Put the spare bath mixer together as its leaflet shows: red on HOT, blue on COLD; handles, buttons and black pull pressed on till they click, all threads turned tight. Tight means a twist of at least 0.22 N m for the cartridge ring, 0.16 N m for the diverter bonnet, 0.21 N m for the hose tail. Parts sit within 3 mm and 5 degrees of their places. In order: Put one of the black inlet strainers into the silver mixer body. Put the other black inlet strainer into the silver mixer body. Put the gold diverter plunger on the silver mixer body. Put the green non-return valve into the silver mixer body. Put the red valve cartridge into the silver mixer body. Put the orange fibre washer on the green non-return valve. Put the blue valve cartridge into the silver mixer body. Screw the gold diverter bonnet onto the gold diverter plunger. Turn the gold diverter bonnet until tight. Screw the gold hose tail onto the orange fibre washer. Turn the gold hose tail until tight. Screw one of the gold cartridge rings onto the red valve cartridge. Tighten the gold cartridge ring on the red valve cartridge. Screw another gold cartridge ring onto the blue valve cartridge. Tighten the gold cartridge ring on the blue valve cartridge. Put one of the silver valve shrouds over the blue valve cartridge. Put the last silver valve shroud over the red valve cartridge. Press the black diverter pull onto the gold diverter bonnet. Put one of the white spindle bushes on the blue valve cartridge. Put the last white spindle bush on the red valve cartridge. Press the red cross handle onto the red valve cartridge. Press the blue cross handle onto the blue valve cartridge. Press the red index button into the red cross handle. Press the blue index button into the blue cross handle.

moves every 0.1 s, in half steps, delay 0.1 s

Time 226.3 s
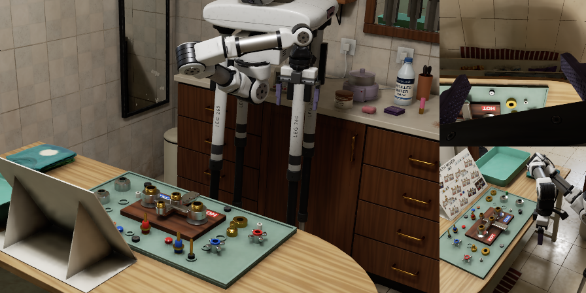C522 R565660739499600500594501465110e479624748

hold
B505500500
B517499500
B533497500
B546496500
B552496500
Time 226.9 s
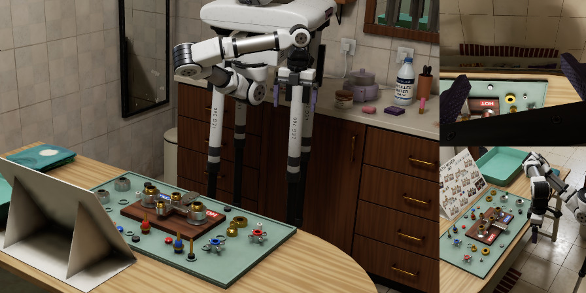C522 R561660730499600499594501465110e476624741

B550497500
B541497500
B527498500
B511499500
hold
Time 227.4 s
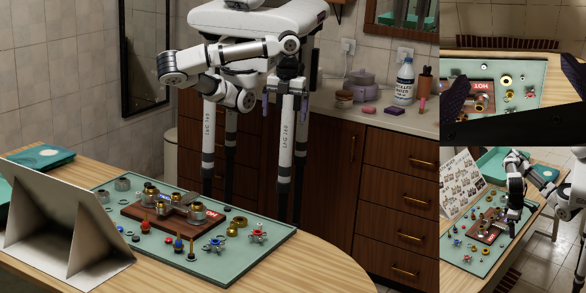C522 R552660710499600500594501465110e466624720

hold
hold
hold
hold
hold
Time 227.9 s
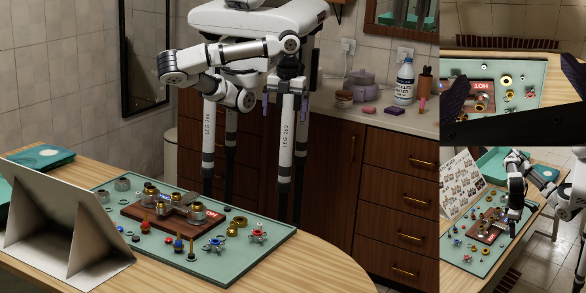C522 R552660711499600500594501465110e466624720

R484504497500500500460
R468514492500502500460
R451540489500502500460
R439566486500502500460
R433582485500502500460e435562538
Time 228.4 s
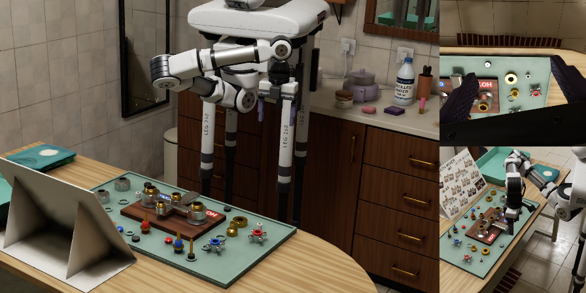C522 R543668709499600500593501464073e457633724

R433584485500502500466e436538558
R431582485500502500500e442534564
R431582483500502500500e446550557
R431584483e450564553
R433584485500502500500e456560555
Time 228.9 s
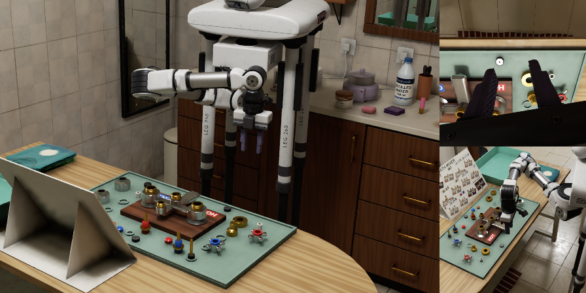C522 R524691705500600500593500462039e442646739

R441584488e465560550
R455582489498502500500
R474568492
R490550497500502500500
R498528500
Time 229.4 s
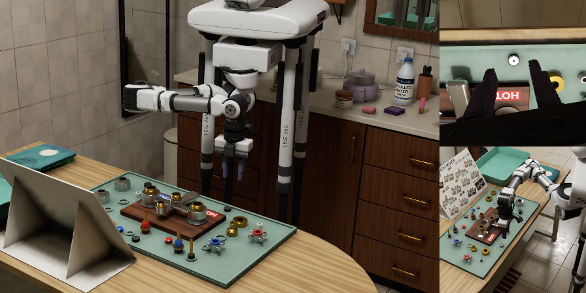C522 R514711703500600500592500461039e436659747

hold
hold
hold
hold
R496518494
R491540483
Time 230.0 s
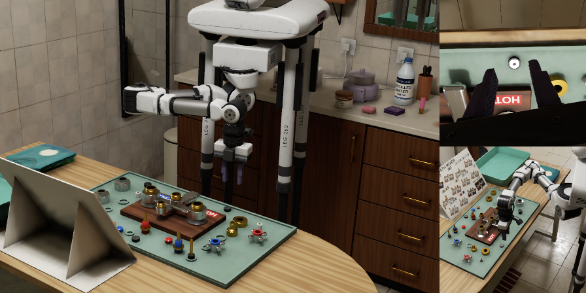C522 R514713702500600500592500460039e436660748

R488558475500502500500
R486568473
R487564479500502502500
R493550487
R496534496
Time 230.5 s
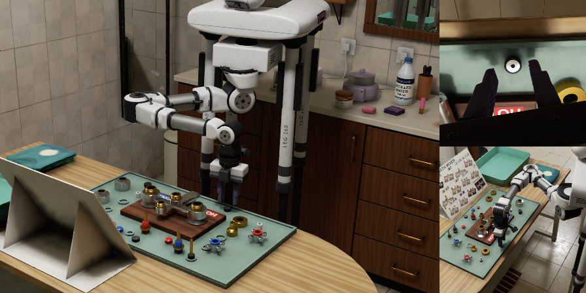C522 R511728697499600501591501459039e436667747

R500522500
R500512500
hold
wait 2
R500500502
R502502502500500500471
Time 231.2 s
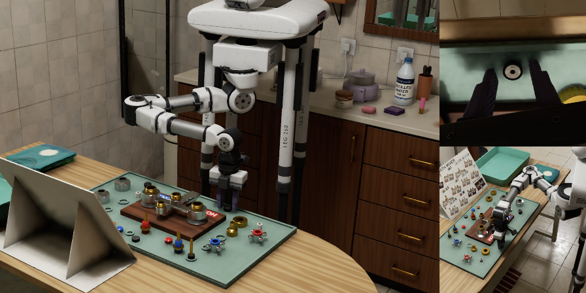C522 R511732696499600500591501459039e436669747

hold
hold
hold
hold
hold
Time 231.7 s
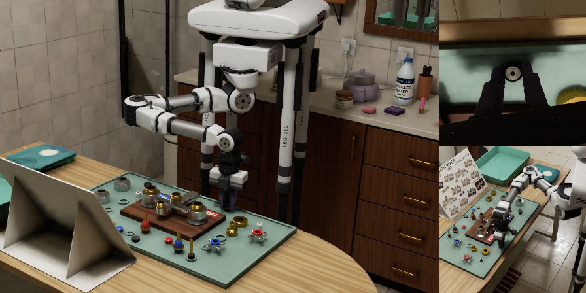C522 R511732697499600500591501459022e436669747

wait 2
R492476499
R482450501
R460432499
R436428500
R416436500500500500500e481478571
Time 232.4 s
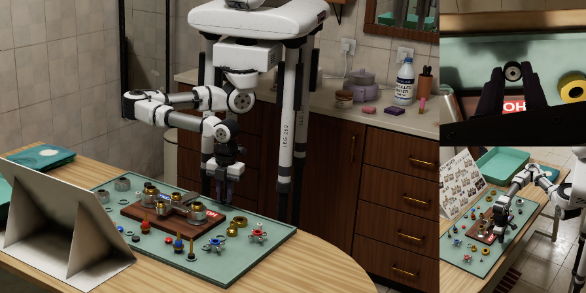C522 R507723697499600500591501459022e434664751

R404450500
R394466497
R390476497
R388480498
R388480498498500502500
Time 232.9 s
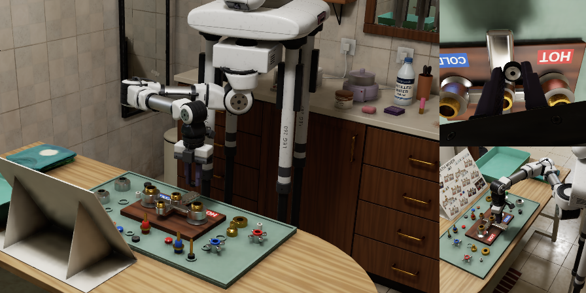C522 R478711696500600501591500459022e430660774

R392482499
R398486499
R422498499
R450510501
R476512500
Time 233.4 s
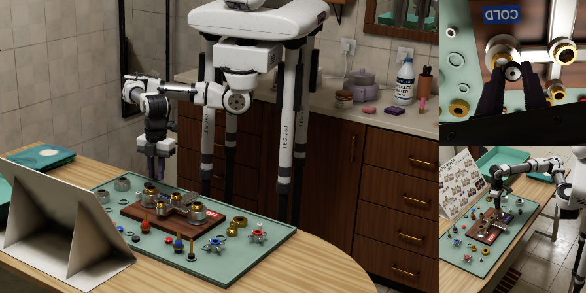C522 R454707696500600500591500459022e430660783

hold
hold
hold
hold
R502514500
R502528502
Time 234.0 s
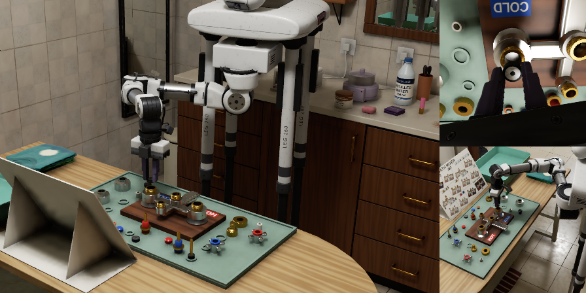C522 R451709697499600500591501459022e430661784

R500530502
R500522502
R500512502502500500500
R500504500
hold
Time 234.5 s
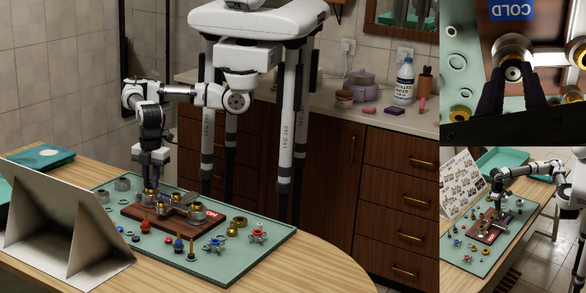C522 R451715697500600501591501459022e430664784

hold
R500500500500500500510
hold
hold
hold
hold
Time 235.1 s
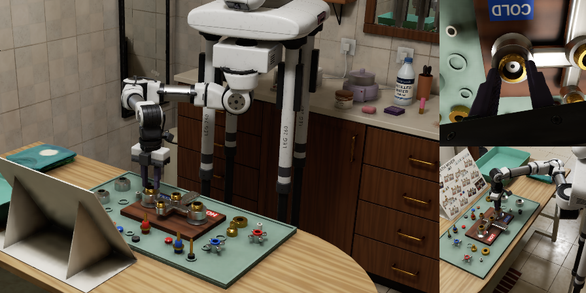C522 R451715697499600501591501459032e429664784

hold
hold
R499484492500504500508
R497472478500508500500
R494476447500512500500
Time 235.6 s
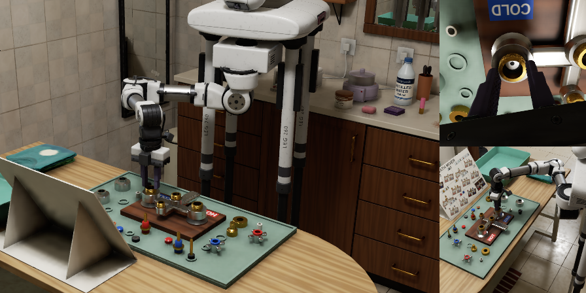C522 R451713696500600501590501457032e429662782

R489490421500514500500
R486498407498516500500
R487500403498518500500
R487502401498518500500
R487508401498518500500
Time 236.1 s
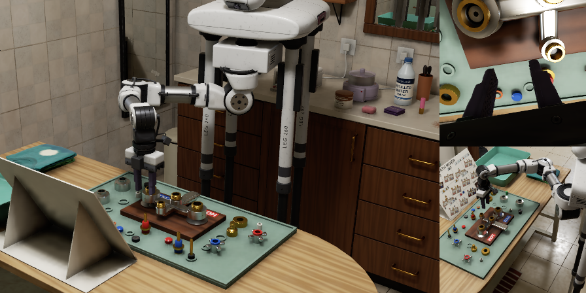C522 R448711674500600501583500445040e432660760

R487518403500518502500
R486528407500518502500
R487544421498516500500
R490556439498516500500
R493554461498512502500
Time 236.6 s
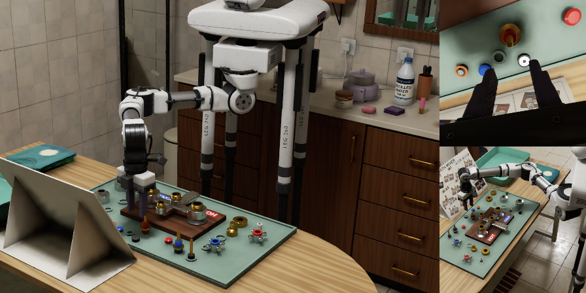C522 R445719651501600502574501432040e439664739

R495542480498506502500
R499524492
hold
hold
hold
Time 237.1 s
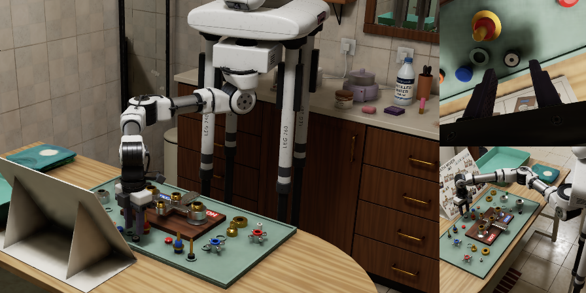C522 R445726646500600501571501429040e441666737

R502518504
R504536506
R504536504
R502526502
R502514500
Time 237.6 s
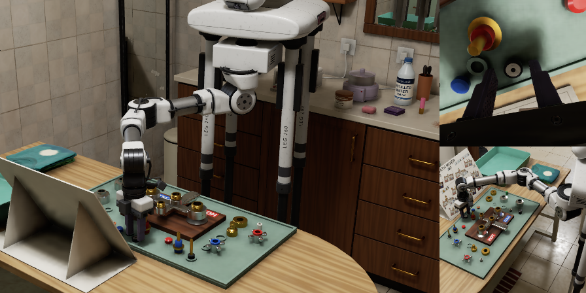C522 R445733647500600501571501429040e440669738

hold
hold
R500498500500502500471
hold
R500500500
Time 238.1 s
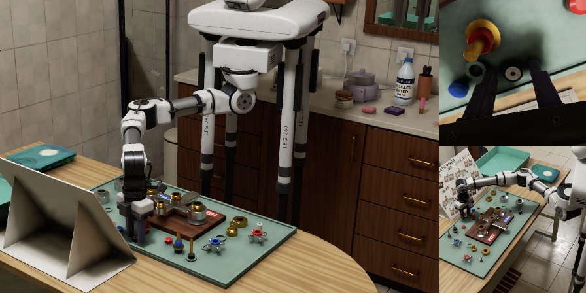C522 R445733647500600501570501429040e440670738

hold
hold
hold
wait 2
R500478502
R504452502
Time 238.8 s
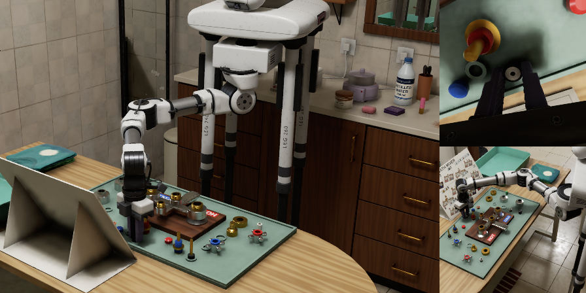C522 R445733647500600501570501429022e440670738

R514426507e496468504
R527416516502498500500e495468510
R546424527e493466514
R564444536e491472521
R579466545e491482521
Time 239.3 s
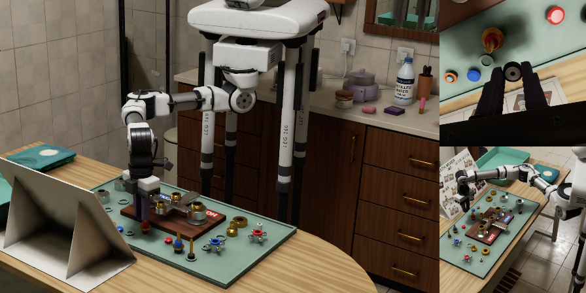C522 R451716651500600501571501429022e439662740

R591480550e491492521
R593486552502500498500
R593488552
R591492552
R585496548
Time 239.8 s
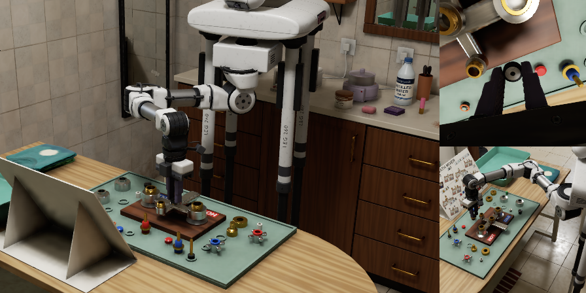C522 R476708665499600501571501429022e437658746

R562510536
R537522521
R517518509
hold
hold
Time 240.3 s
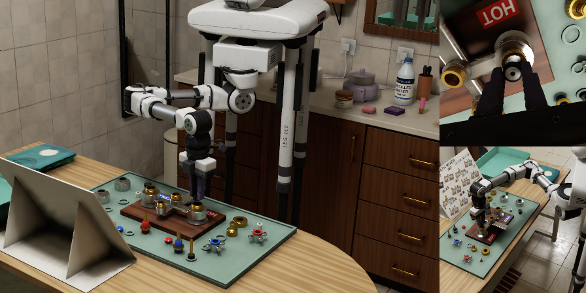C522 R488711671500600501571501429022e437659746

hold
R500510498
R500520498
R498522498
R498518500
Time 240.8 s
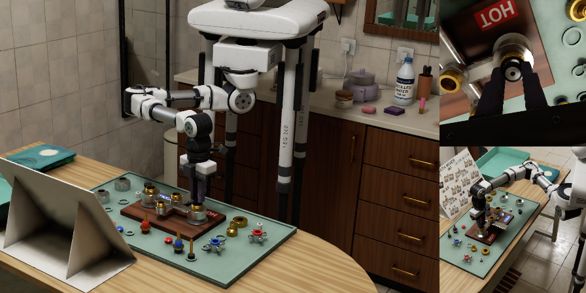C522 R488713671500600501571501429022e437660745

R500510500
hold
R500500500
hold
R500500500500500500510
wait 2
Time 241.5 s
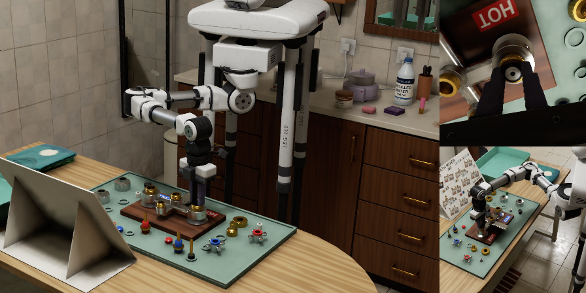C522 R488715671500600501571501429024e437661745

hold
hold
hold
hold
R499484490500500500492
R498470476
